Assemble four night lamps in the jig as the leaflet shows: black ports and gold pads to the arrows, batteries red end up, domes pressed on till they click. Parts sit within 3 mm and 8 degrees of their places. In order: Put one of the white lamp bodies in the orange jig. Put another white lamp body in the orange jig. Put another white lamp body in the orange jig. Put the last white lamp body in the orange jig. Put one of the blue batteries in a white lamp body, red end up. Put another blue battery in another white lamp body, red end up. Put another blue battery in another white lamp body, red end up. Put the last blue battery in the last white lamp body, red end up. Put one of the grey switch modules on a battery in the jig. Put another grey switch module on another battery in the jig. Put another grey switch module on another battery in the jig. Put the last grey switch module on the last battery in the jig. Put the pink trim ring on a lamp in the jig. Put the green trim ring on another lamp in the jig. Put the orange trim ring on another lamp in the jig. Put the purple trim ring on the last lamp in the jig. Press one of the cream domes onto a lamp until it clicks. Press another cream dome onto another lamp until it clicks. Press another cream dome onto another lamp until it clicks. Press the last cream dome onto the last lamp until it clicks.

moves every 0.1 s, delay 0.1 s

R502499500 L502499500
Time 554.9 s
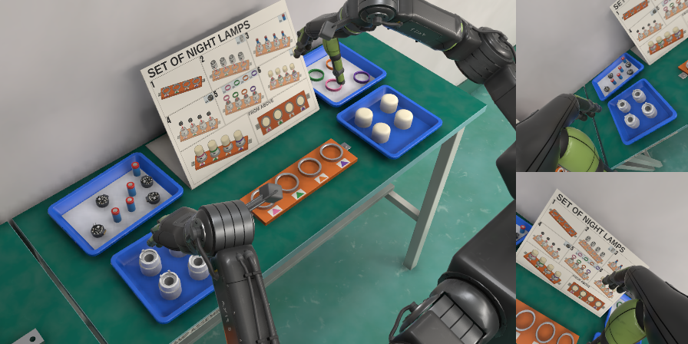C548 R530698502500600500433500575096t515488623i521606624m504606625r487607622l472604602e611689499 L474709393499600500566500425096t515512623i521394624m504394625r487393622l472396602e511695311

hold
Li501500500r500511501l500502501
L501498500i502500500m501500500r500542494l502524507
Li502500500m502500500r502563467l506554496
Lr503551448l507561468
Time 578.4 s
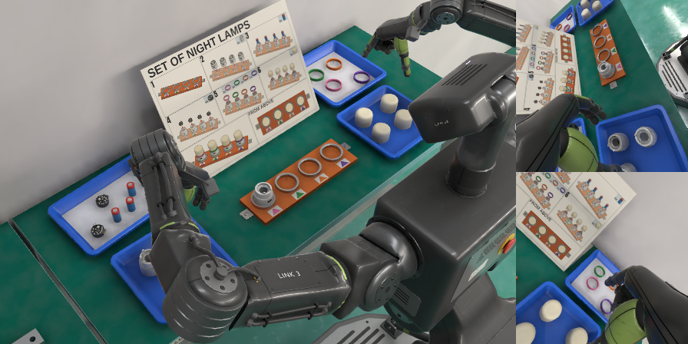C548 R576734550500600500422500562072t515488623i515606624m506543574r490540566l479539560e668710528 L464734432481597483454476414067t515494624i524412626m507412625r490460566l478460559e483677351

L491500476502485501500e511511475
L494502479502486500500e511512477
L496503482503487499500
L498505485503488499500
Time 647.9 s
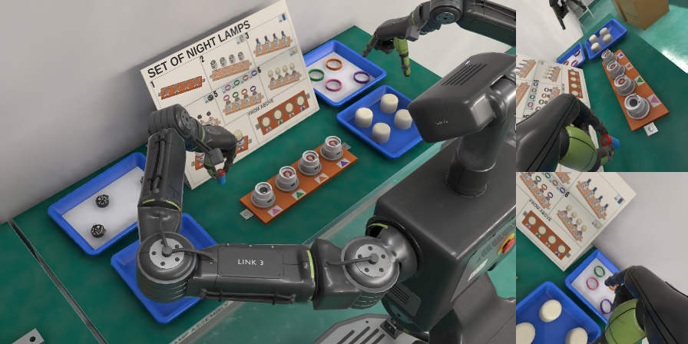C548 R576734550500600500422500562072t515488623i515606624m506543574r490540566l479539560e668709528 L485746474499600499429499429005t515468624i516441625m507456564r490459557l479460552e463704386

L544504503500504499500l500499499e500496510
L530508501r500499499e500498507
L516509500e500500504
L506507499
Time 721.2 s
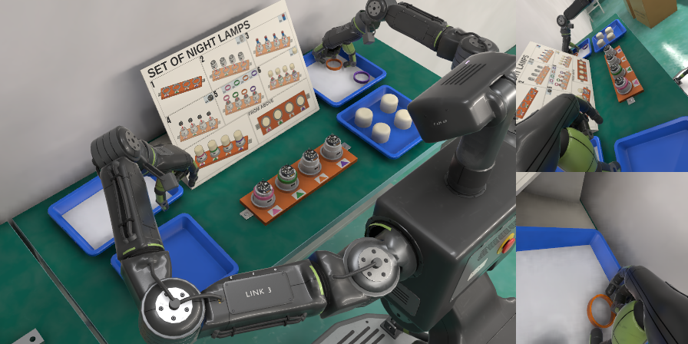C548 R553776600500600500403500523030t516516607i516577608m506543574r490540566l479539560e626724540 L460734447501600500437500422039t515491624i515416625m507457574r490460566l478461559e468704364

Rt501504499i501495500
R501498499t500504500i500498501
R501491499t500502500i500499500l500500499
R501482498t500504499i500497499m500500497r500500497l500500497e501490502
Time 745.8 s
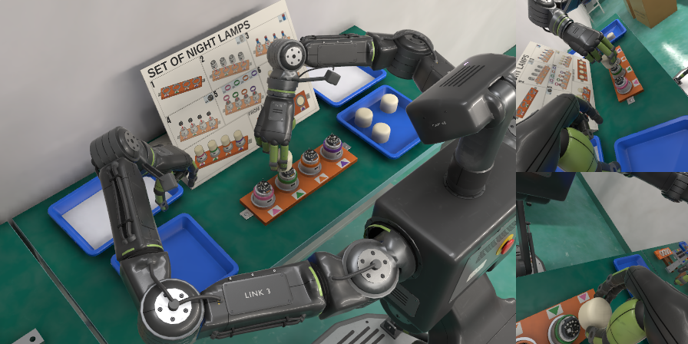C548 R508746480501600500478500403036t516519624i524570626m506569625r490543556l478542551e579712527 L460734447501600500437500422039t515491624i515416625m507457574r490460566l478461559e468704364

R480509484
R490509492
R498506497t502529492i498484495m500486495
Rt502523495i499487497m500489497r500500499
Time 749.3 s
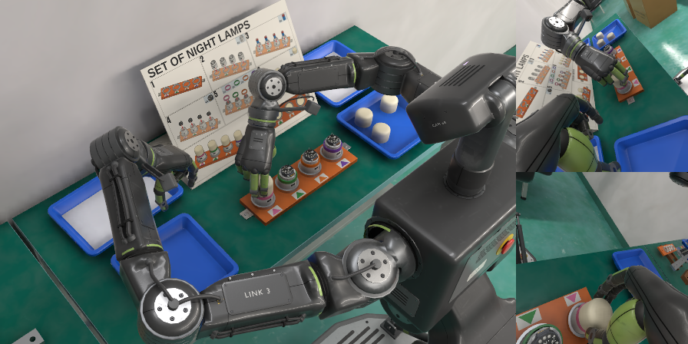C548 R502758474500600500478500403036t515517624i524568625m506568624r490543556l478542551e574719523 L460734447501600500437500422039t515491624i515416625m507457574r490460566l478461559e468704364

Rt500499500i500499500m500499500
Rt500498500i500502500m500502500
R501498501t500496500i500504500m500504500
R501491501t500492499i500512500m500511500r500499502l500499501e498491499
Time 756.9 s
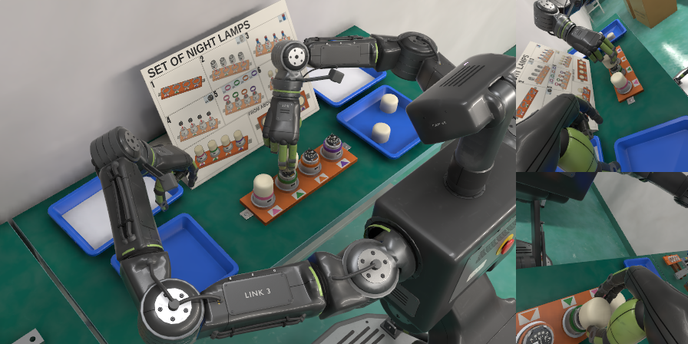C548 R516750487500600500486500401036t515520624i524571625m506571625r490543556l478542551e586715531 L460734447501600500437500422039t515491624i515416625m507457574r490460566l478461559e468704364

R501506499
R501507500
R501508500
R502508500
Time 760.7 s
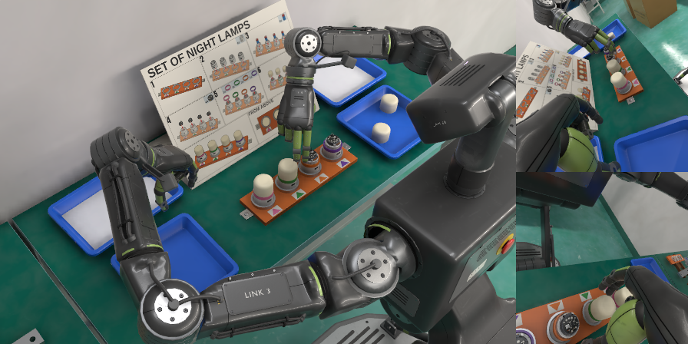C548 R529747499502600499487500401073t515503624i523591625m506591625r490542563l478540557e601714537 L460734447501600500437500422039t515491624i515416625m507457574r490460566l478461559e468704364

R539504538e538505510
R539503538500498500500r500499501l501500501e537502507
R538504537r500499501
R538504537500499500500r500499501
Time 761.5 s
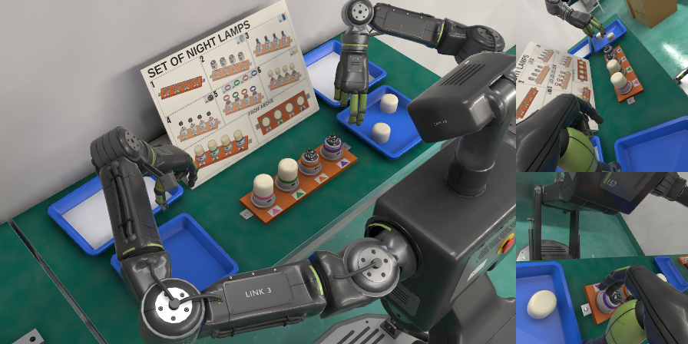C548 R562751532501600500492500400073t515503624i523591625m506591625r490540566l478539560e631717541 L460734447501600500437500422039t515491624i515416625m507457574r490460566l478461559e468704364

R537505537500498500500e522500497
R538507537e519501497
R534509533501499500500e516502497
R530511529501499500500e511502498
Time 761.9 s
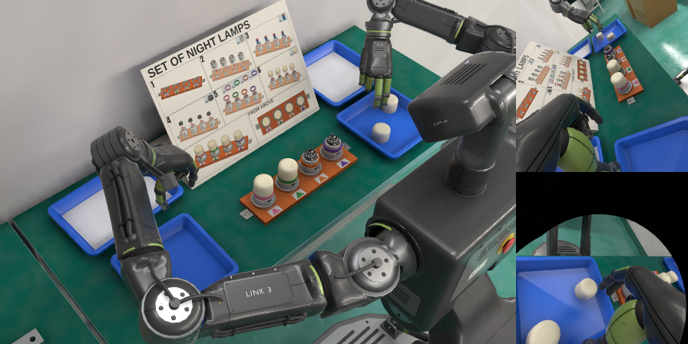C548 R578754548500600499493499400073t515503624i523591625m506591625r490540566l478539560e640718539 L460734447501600500437500422039t515491624i515416625m507457574r490460566l478461559e468704364

R520512519
R511511510
R504507503
hold
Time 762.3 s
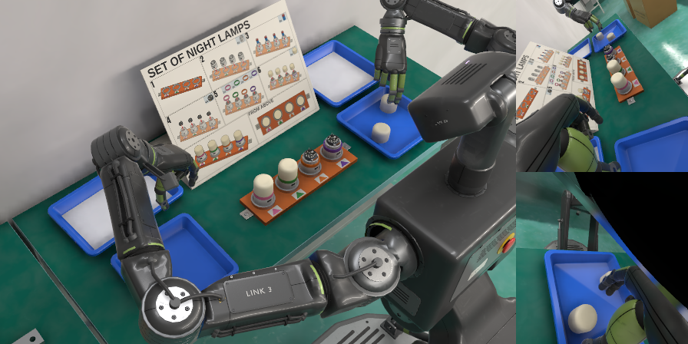C548 R585759556500600500494500400073t515503624i523591625m506591625r490540566l478539560e642719539 L460734447501600500437500422039t515491624i515416625m507457574r490460566l478461559e468704364

hold
hold
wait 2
R499499499
hold
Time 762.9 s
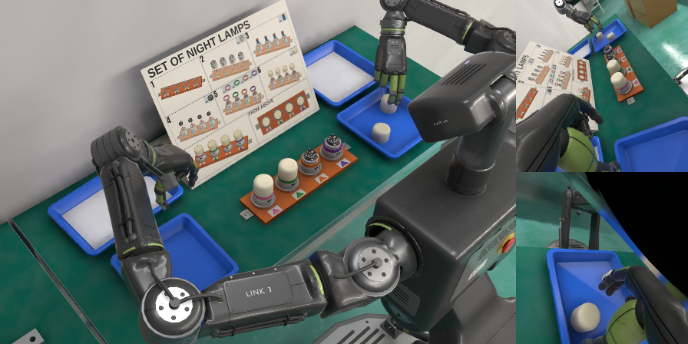C548 R585759556500600500494500400073t515503624i523591625m506591625r490540566l478539560e642719539 L460734447501600500437500422039t515491624i515416625m507457574r490460566l478461559e468704364

hold
R501499499
hold
Rt500505500i500495500m500495500
R501503499
R501507499t500505500i500495500m500495500
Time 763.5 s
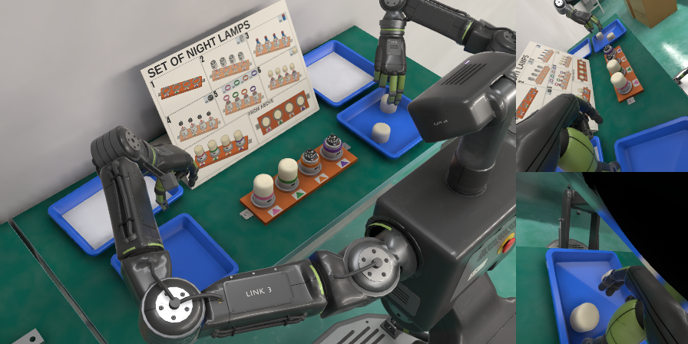C548 R585760556500600500494500400066t515506624i523587625m506587625r490540566l478539560e642719539 L460734447501600500437500422039t515491624i515416625m507457574r490460566l478461559e468704364

R501511500t500505500i500495500m500495500
R500513500500500501500i500495500m500495500
R500514499t500504500i500495500m500495500
R501512499t500504500i500495500m500495500
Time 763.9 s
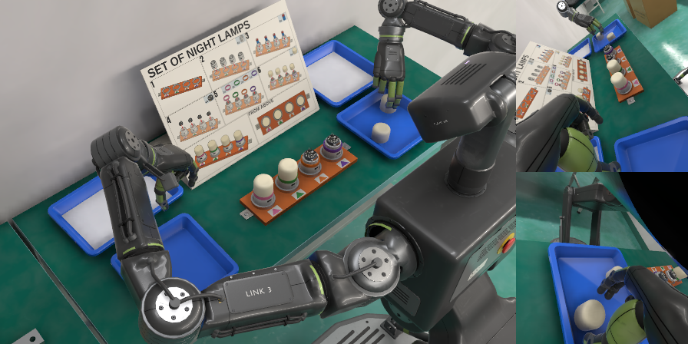C548 R585766556500600500494500400056t515511624i523582625m506581625r490540566l478539560e642721539 L460734447501600500437500422039t515491624i515416625m507457574r490460566l478461559e468704364

R501510499t500504500i500495500m500495500
R501506500t500504500i500495500m500495500
Rt500504500i500495500m500495500
R500500499t500504500i500495500m500495500
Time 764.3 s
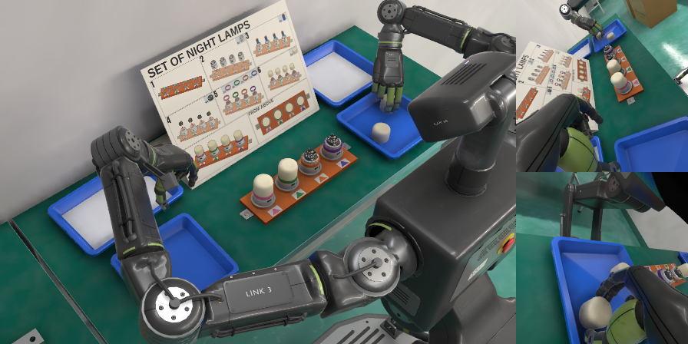C548 R585769556500600500494500400045t515515624i523575625m506575625r490540566l478539560e642723539 L460734447501600500437500422039t515491624i515416625m507457574r490460566l478461559e468704364

Rt500504500i500495500m500495500
Rt500504500i500495500m500495500
Rt500501500i501500500m501500500
R501498500t501513498i500495499m500496498r500500499l501500499
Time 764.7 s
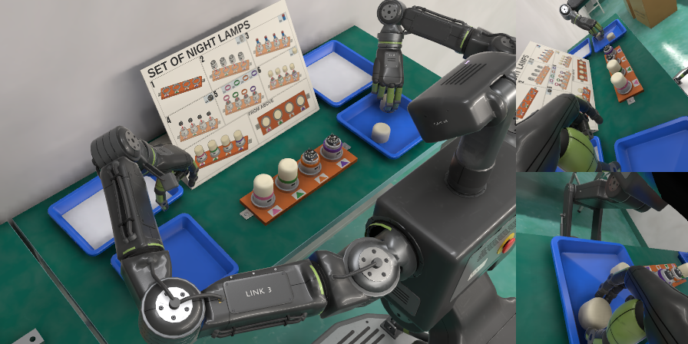C548 R585769556500600500494500400040t515517625i524572626m506571625r490540566l478539560e642723539 L460734447501600500437500422039t515491624i515416625m507457574r490460566l478461559e468704364

R501491500t502525494i499490497m500491496r500500497l501500497
R500483499t503532491i498485496m499485495
R496472494i498485496r500500497l501500497
R491465489t503531491i498483496m500484495r500500497l501500497
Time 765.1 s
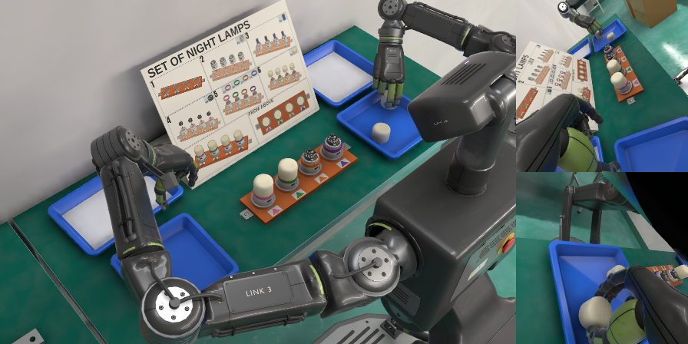C548 R584762555499600500494500400036t515520624i524572625m506571625r490540563l479539557e642721539 L460734447501600500437500422039t515491624i515416625m507457574r490460566l478461559e468704364

R482467480m500485495e491486503
R473473471r500500497l500500498
R468482466t502524494i498487497m500489497r500500497l500500498
R466488464t502522495i498488497m500490497
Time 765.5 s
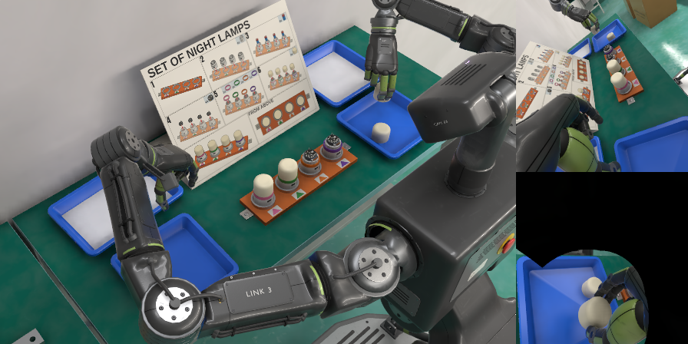C548 R573751544500600500495500400036t515519624i524571625m506570625r491540559l479539554e637717540 L460734447501600500437500422039t515491624i515416625m507457574r490460566l478461559e468704364

R466492463t502526493i498487496m500489496r500501498l500501498
R466493463t503529492i498485496m500487495
R465494463t503530491i498484496m499486495e472496502
R466494463t503531491r499501499l500501499e471495500
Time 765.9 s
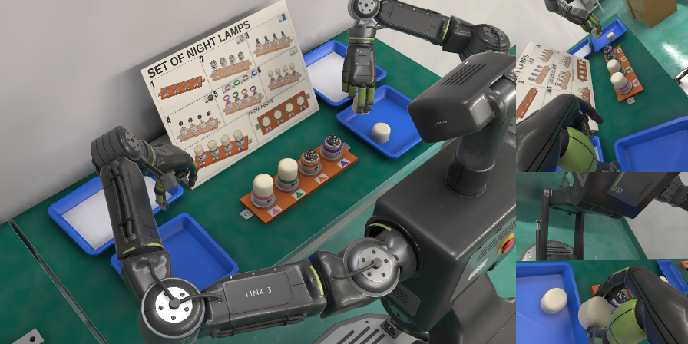C548 R558748528500600500494500400036t515519624i524571625m506570625r491540557l479540552e626716541 L460734447501600500437500422039t515491624i515416625m507457574r490460566l478461559e468704364

R466494462t502528492i498485496m500487496e469496499
R466495463t503531491i498483496m500486495r499501499l500501499e467498498
R466496464t502528492i498485496m500487495r500502499l500501499e465498496
R466497464t502526493m500488496e466498494
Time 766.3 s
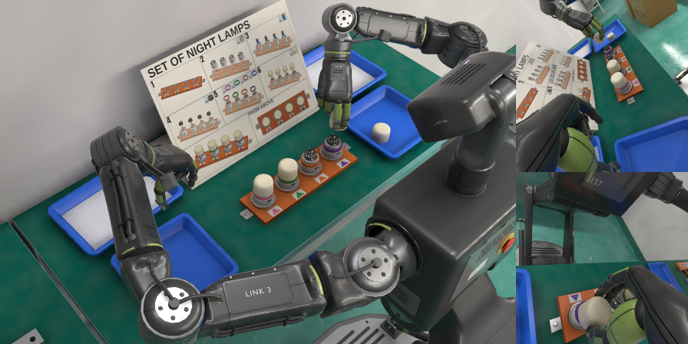C548 R542746512500600500494500400036t515520624i524571625m506570625r490542556l478541551e612715540 L460734447501600500437500422039t515491624i515416625m507457574r490460566l478461559e468703364

R470500467t502522495i498488497m500490497e468499493
R474503472t502524494i498487497m500489497e471500492
R483507481t502527493i498485497m500488496
R492509490t502522495i499488497m500490497
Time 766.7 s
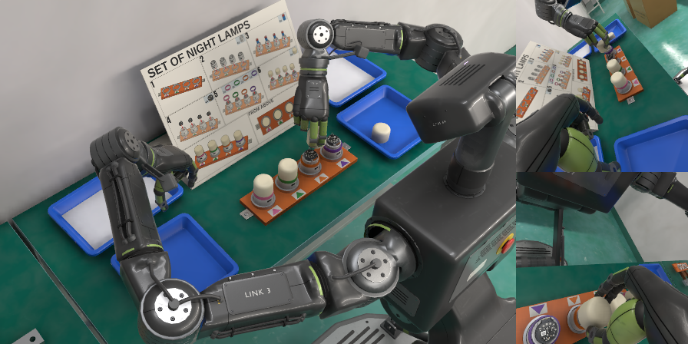C548 R531748500500600500494500400036t515520624i524571626m506570625r490543556l478542550e600715537 L460734447501600500437500422039t515491624i515416625m507457574r490460566l478461559e468704364

R498505496
R501502499
hold
hold
hold
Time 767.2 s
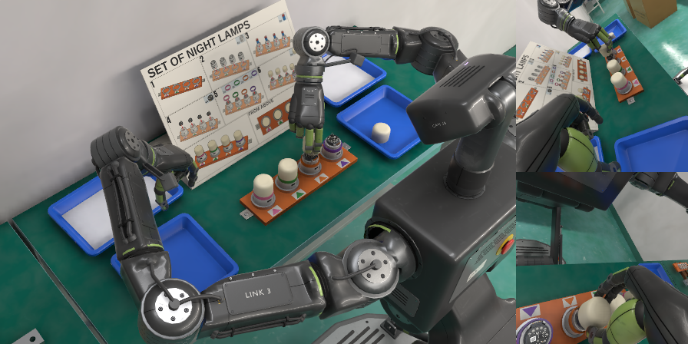C548 R530750499500600500494500400037t515519624i524571625m506570625r490543556l478542550e599716537 L460734447501600500437500422039t515491624i515416625m507457574r490460566l478461559e468704364

hold
hold
R502499501
hold
R502499500
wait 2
R500501500
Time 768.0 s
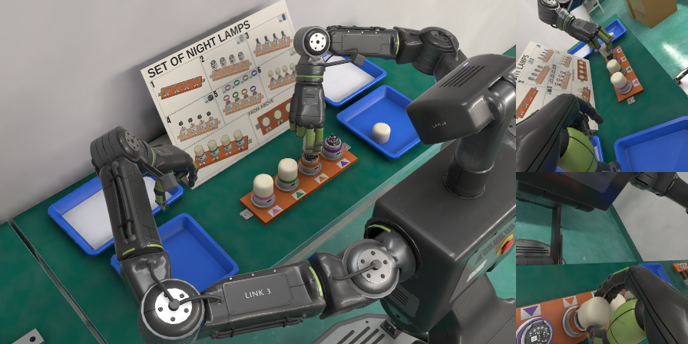C548 R530750499500600500494500400037t515519624i524571625m506570625r490543556l478542550e600716537 L460734447501600500437500422039t515491624i515416625m507457574r490460566l478461559e468704364

R499504500
R500507499
R501508499
R502509500
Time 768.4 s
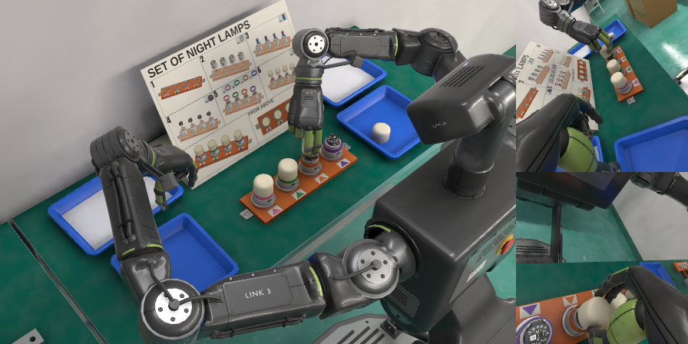C548 R529752499500600500494500400037t515519624i524571625m506570625r490543556l478542550e599717537 L460734447501600500437500422039t515491624i515416625m507457574r490460566l478461559e468704364

R502509500
R501508500
R501507500
R501505500
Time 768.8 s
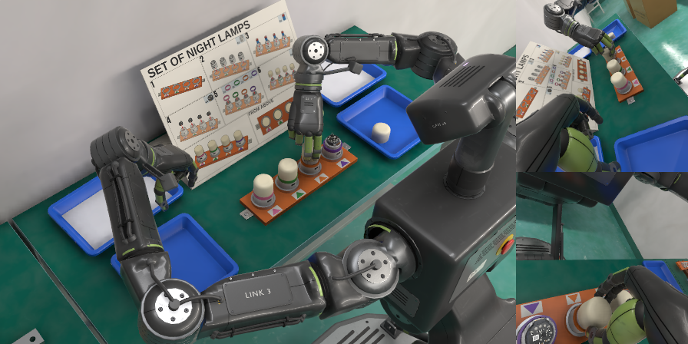C548 R529756499500600500494500400037t515519624i524571625m506570625r490543556l478542550e599719537 L460734447501600500437500422039t515491624i515416625m507457574r490460566l478461559e468704364

R501504500
R501504500
R502505500
R502507500t503524494i498487497m500489496
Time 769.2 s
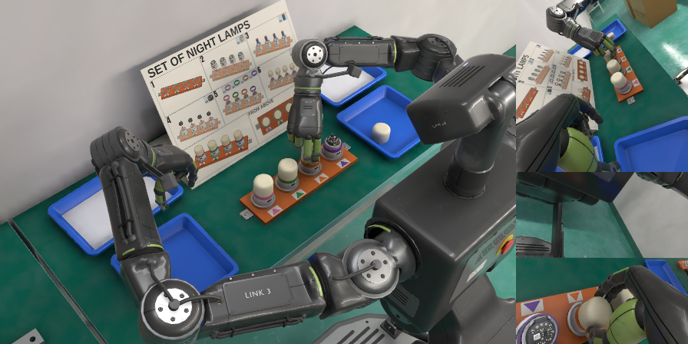C548 R529758499500600500494500400037t515519624i524571625m506570625r490543556l478542550e600720537 L460734447501600500437500422039t515491624i515416625m507457574r490460566l478461559e468704364

R501509500t503528493i498486497m500488496
R501511500t503531491i498484496m500487495
R502512500t503532490m500486495
R502512500e501502500
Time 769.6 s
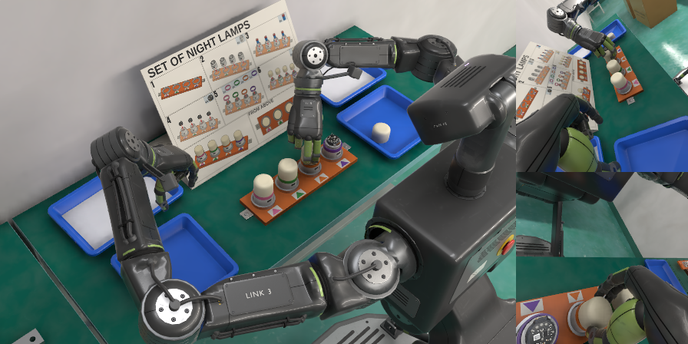C548 R529759499499600500494500400036t515519624i524570625m506569624r490543556l478542550e600721537 L460734447501600500437500422039t515491624i515416625m507457574r490460566l478461559e467704364

R502512501
R502511501
R502510501
R502506501
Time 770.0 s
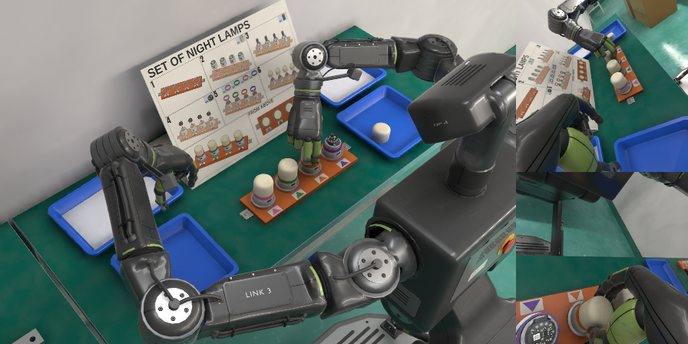C548 R529759499499600500494500400035t514519624i524570625m506569624r490543556l478542550e600720537 L460734447501600500437500422039t515491624i515416625m507457574r490460566l478461559e467704364

R503502501
R502500501
R502497501
hold
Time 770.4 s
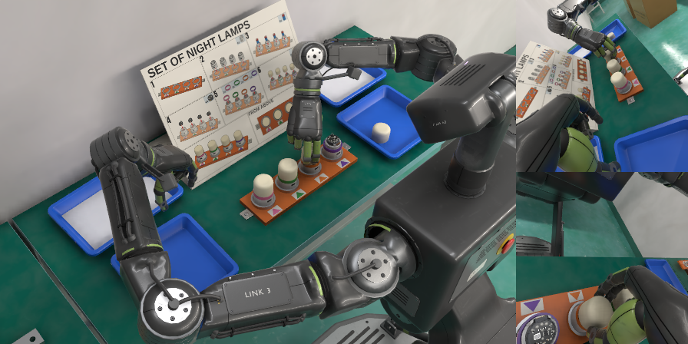C548 R529759499500600500494500400036t514519624i524571625m506569624r490543556l478542550e600720537 L460734447501600500437500422039t515491624i515416625m507457574r490460566l478461559e467704364

R502498500t503528492i498486496m499488496
Rt503530492i498485496m499487496
Rt503528492i498486496m500488496
Rt502518497i498491498m500492498
R501499500t501506499i499497499m500497499
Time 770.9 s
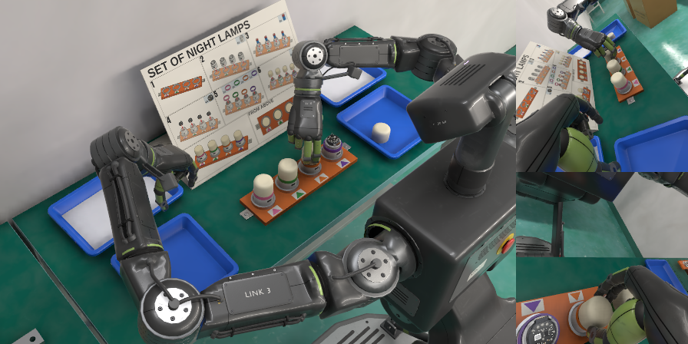C548 R529759499500600500494500400036t514520624i525571625m506569624r490543556l478542550e600720537 L460734447501600500437500422039t515491624i515416625m507457574r490460566l478461559e468704364

Rt500499500i500501500m500501500
Rt500497500i500503500m500503500
R501497500t500496500i500505500m500505500
R501491500t500485500i500517500m500518501r500500503l501498502
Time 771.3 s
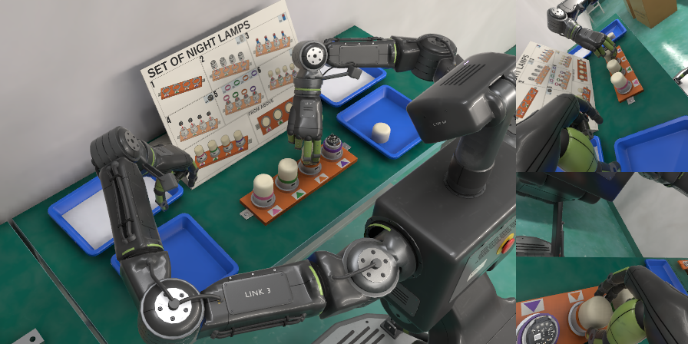C548 R529759499500600500494500400041t514516624i524573625m506572624r490543556l478542550e600720537 L460734447501600500437500422039t515491624i515416625m507457574r490460566l478461559e468704364

R502484500t500485500i500517500m500519501r500499504l500498505
R508477504500499500500t501490500m500514500r500498507l500499504
R515475508500498500500i499504500r500499504l500499506
R527482516500496500500r500501503e520491507
